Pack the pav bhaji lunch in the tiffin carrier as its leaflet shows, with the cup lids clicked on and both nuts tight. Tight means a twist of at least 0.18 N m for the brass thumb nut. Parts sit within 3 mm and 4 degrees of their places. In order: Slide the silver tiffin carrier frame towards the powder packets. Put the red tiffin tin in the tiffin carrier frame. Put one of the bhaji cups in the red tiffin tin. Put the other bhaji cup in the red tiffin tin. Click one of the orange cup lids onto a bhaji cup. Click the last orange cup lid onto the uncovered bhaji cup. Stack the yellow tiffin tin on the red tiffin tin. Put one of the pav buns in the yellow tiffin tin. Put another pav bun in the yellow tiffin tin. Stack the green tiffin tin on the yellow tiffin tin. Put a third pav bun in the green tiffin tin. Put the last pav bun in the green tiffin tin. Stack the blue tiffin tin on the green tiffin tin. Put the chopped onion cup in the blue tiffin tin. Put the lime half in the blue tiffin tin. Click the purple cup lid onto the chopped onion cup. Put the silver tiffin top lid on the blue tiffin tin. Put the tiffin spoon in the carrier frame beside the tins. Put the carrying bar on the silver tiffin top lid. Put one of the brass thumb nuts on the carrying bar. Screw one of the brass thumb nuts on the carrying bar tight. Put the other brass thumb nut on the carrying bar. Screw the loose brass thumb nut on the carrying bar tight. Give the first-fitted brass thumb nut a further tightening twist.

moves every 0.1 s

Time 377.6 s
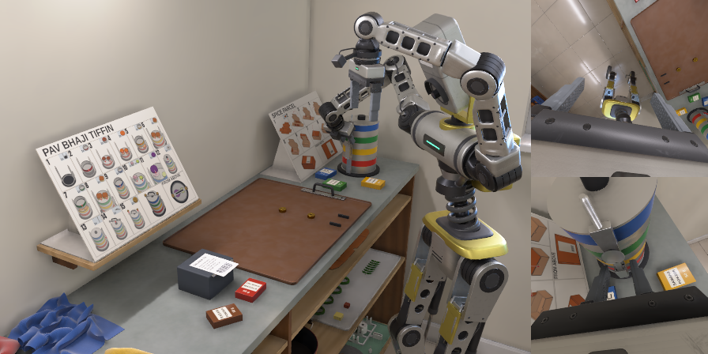C522 R584696812544571555577500437034e620618787 L563609616500600500474500597110e626579591

hold
R493490491500499500500
R486480482499498500506
R482480476497493502500
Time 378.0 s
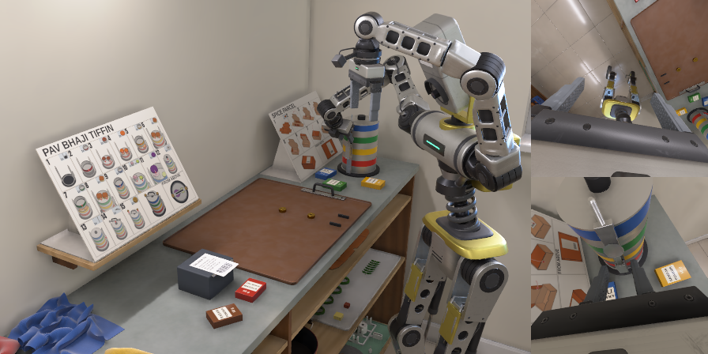C522 R582693810544571555578500438036e620618787 L563609616500600500474500597110e626579591

R480485473495487503500
R482492475494485504500
R485498478494484504500
R486500479493483503500
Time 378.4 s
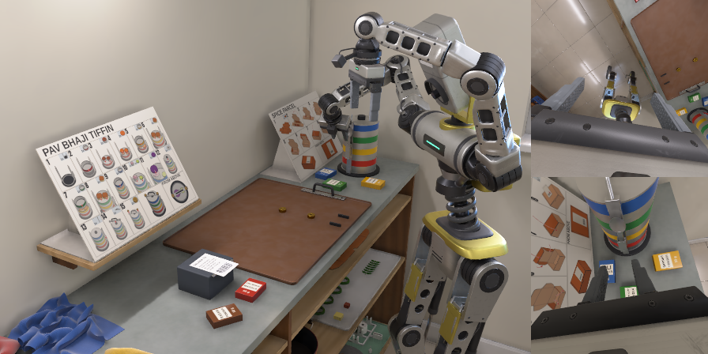C522 R573688798527578557590501457040e622618787 L563609616500600500474500597110e626579591

R485501478492482502500
R485501477492482502500
R485501476491481502500
R485501475491480502500
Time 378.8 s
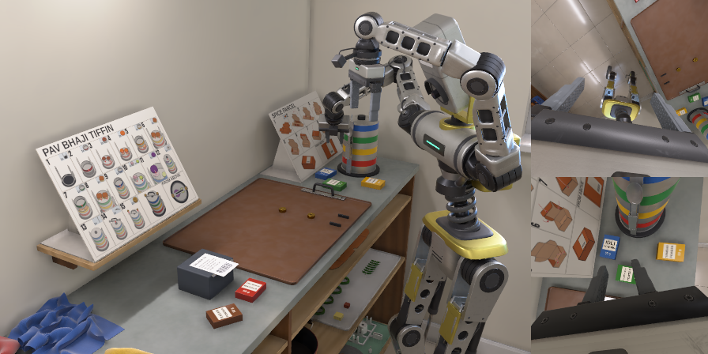C522 R566688787509585551599500484040e624618787 L563609616500600500474500597110e626579591

R485502474491480501500
R486504475490479500500
R487506476489478499500
R488509477489478498500
